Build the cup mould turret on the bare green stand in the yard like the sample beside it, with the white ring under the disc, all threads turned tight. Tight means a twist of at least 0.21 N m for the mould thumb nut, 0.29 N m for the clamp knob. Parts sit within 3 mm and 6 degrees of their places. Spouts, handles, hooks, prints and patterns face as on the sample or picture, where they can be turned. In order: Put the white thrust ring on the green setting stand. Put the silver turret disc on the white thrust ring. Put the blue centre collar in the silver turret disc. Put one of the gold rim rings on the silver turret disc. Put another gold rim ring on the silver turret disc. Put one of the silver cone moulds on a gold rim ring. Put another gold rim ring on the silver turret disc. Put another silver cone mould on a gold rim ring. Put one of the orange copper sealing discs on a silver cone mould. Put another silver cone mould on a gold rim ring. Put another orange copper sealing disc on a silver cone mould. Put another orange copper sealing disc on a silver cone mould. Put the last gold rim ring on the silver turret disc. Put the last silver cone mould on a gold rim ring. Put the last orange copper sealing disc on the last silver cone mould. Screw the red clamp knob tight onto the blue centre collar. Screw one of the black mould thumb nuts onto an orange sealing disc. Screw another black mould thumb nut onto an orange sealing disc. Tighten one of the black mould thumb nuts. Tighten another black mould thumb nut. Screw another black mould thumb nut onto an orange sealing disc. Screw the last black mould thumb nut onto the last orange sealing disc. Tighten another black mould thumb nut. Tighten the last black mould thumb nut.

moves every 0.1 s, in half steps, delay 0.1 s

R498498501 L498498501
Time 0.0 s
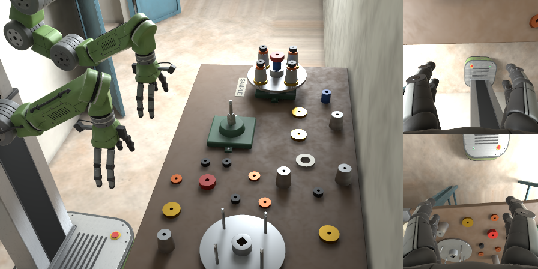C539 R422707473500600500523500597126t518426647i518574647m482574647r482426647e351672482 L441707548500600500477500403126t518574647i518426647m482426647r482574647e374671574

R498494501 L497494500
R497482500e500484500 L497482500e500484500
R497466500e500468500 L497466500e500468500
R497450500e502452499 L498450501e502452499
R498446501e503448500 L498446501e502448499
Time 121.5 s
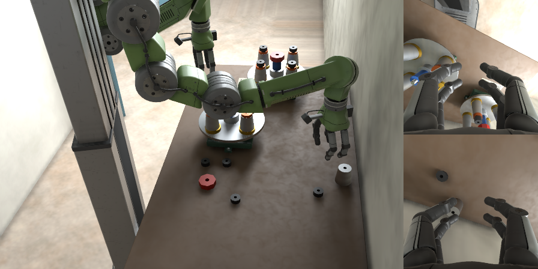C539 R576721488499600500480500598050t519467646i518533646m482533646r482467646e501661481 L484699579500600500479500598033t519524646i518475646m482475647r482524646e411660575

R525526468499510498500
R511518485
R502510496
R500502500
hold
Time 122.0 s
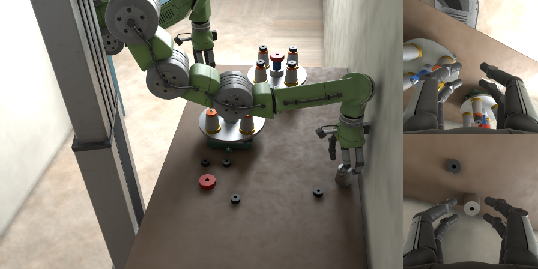C539 R581726481499600500486500599050t519467646i518533646m482533646r482467646e504660480 L484699579500600500479500598033t519524646i518475646m482475647r482524646e410660575

hold
hold
hold
R498498501
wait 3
R498506501
R500516503
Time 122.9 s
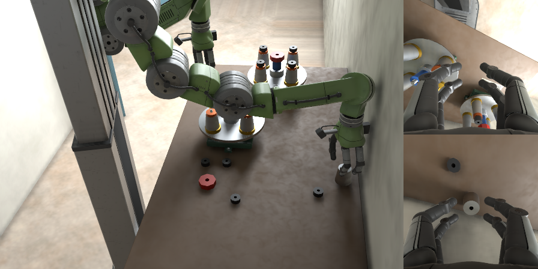C539 R581726482500600500486500599050t519467646i518533646m482533646r482467646e504660480 L484699579500600500479500598033t519524646i518475646m482475647r482524646e410660575

R498532501
R500542500
R497544500
R497536500
R497526500
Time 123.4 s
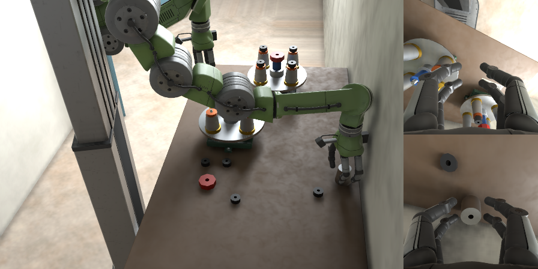C539 R581736482499600500486500599050t519467646i518533646m482533646r482467646e505662480 L484699579500600500479500598033t519524646i518475646m482475647r482524646e410660575

R497516500
hold
hold
R500498500
hold
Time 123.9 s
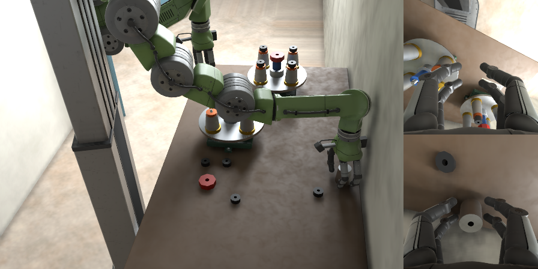C539 R581738482500600500486500599050t519467646i518533646m482533646r482467646e505662480 L484699579500600500479500598033t519524646i518475646m482475647r482524646e410660575

hold
Rt500502500i500498500m500498500r500502500
R497498500502498499500t500504500i500496500m500496500r500504500
Rm500496500r500504500
Rt500504500i500496500m500495500r500505500
Rt500504500i500496500m500496500r500504500
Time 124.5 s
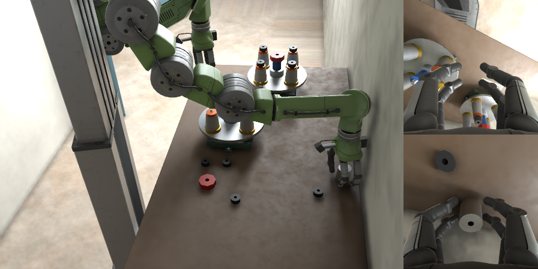C539 R581738482500600500486500599044t519471646i518530646m482530646r482470646e505662480 L484699579500600500479500598033t519524646i518475646m482475647r482524646e410660575

Rt500504500i500496500m500496500r500504500
R497498500t500502500i500496500m500496500r500504500
R494498500t500505499i500491498m500491498r500509498
R490500498t500500501i500499500m500499500r500501500
R489500499t500503500i500496499m500495499r500505499
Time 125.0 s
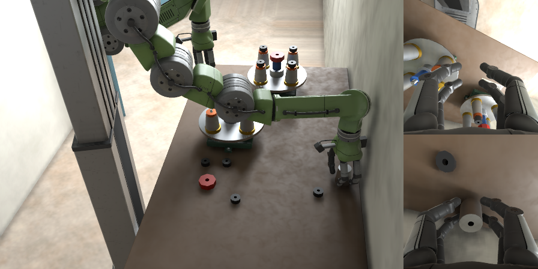C539 R581738482500600500486500599030t519476646i518522645m482524646r482476646e504663480 L484699579500600500479500598033t519524646i518475646m482475647r482524646e410660575

R490500498t500498501i500503501m500502501r500498501
R492498499
hold
hold
hold
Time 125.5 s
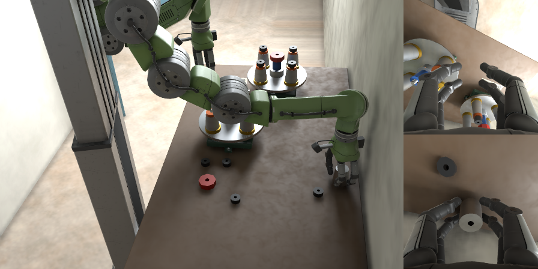C539 R579738482500600500486500599034t519475647i518524646m482525647r482475647e503664480 L484699579500600500479500598033t519524646i518475646m482475647r482524646e410660575

Rt500495500i500506501m500505500r500495500
R499498498500502500500t500493500i500508501m500507500r500493500
Ri500507500
hold
R498498501
hold
R501498502
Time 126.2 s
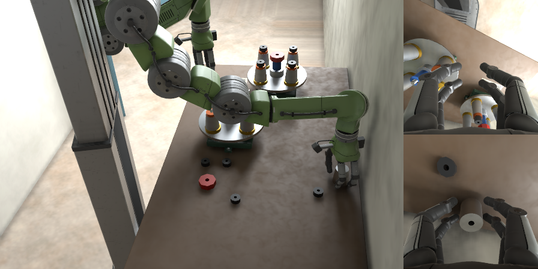C539 R579738482500600500486500599048t519468647i518532646m482532647r482468647e503663480 L484699579500600500479500598033t519524646i518475646m482475647r482524646e410660575

R503500500
R503500500
R501498502
hold
hold
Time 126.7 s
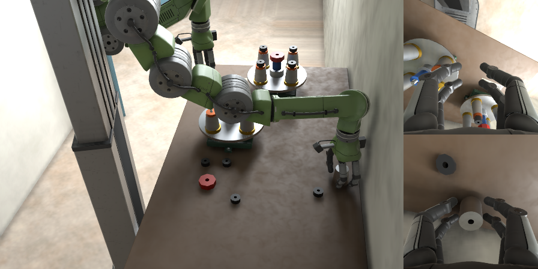C539 R580738482500600500486500599049t519468647i518532646m482532647r482468647e504663480 L484699579500600500479500598033t519524646i518475646m482475647r482524646e410660575

hold
Rt500505500i500495500m500495500r500505500
R497500500500498500500
Rt500505500m500495500r500505500
R497500500500500500500t500505500i500495500m500495500r500505500
R500498500500502500500t500505500i500495500m500495500r500506500
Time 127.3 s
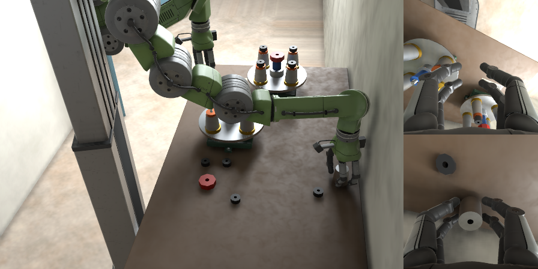C539 R580738482500600500486500599037t519474647i518527646m482527647r482473647e504663480 L484699579500600500479500598033t519524646i518475646m482475647r482524646e410660575

Rt500505500i500495500m500495500
Rt500505500i500495500m500495500r500506500
Rt500505500i500495500m500495500r500506500
R497498500t499500500i500495500m500494500r500506500
Rt500502499i500498499m500496499r500503499
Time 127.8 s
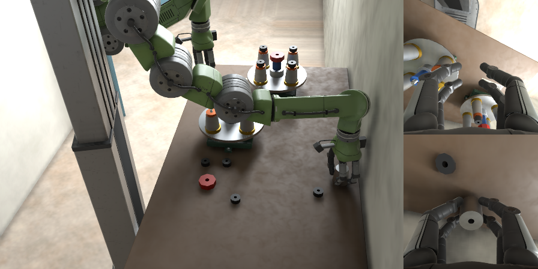C539 R580738482500600500486500599026t519480647i518522647m482521647r482480647e504663480 L484699579500600500479500598033t519524646i518475646m482475647r482524646e410660575

Rt500507497i500491497m500490496r500509496
Rt500512496i500487495m500485494r500515494
Rt500509497i500489497m500488496r500512496
R498496501
R497486503i500489496
R494472505m500488496r500512496
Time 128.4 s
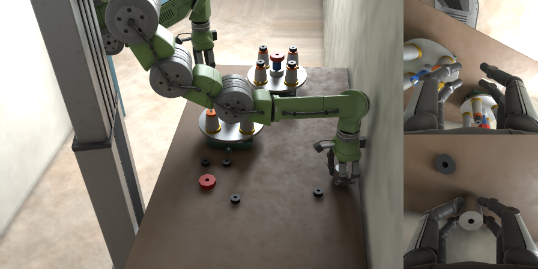C539 R580738482500600500486499599024t519481646i518520646m482520647r482481646e504663480 L484699579500600500479500598033t519524646i518475646m482475647r482524646e410660575

R488448513t500508497i500488496
R477428525t500509497m500487495
R460414546t499510497i500487496m500486495r500514495
R445410564t499511496i500485495m500484494r500516494
R434414579
